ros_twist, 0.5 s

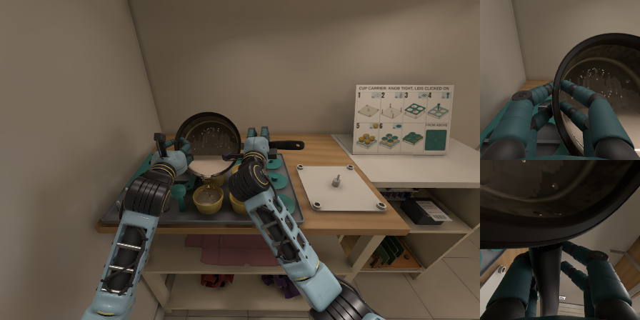R 653 -63 607, 98 -21 -2, 6 17 98, 0, tips 19 -6 131, 19 7 131, -19 7 130, -19 -6 131. L 623 181 590, 100 0 -6, 0 -100 1, 0, tips 19 6 131, 19 -6 130, -19 -6 130, -19 6 130. Base. Head 0 34. Camera 143 1 871, 82 0 -57, 0 -100 0

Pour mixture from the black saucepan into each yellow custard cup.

right_twist: {linear: {x: 0.007, y: 0.000, z: -0.003}, angular: {x: 0.00, y: 0.08, z: 0.00}}
right_gripper: {position: 0.000}
right_thumb: {thumb_x: 0.000, thumb_y: 0.000, thumb_z: 0.000}
right_index: {index_x: 0.000, index_y: 0.000, index_z: 0.000}
right_middle: {middle_x: 0.000, middle_y: 0.000, middle_z: 0.000}
right_ring: {ring_x: 0.000, ring_y: 0.000, ring_z: 0.000}
left_twist: {linear: {x: 0.006, y: 0.000, z: -0.001}, angular: {x: 0.00, y: 0.10, z: 0.02}}
left_gripper: {position: 0.000}
left_thumb: {thumb_x: 0.000, thumb_y: 0.000, thumb_z: 0.000}
left_index: {index_x: 0.000, index_y: 0.000, index_z: 0.000}
left_middle: {middle_x: 0.000, middle_y: 0.000, middle_z: 0.000}
left_ring: {ring_x: 0.000, ring_y: 0.000, ring_z: 0.000}
cmd_vel: {linear: {x: 0.000, y: 0.000}, angular: {z: 0.000}}
head: {pan: 0.00, tilt: 0.00}
